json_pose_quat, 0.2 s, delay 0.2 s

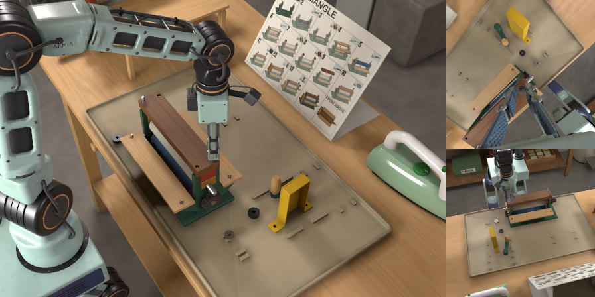R 412 -39 236, 0 0 -100, -51 -86 0, 23. Base. Camera -9 -695 1112, 37 55 -75, 83 -56 0
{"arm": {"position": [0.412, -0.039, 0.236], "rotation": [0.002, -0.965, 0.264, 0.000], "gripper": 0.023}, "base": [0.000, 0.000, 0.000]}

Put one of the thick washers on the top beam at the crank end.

{"arm": {"position": [0.412, -0.040, 0.225], "gripper": 0.000}}
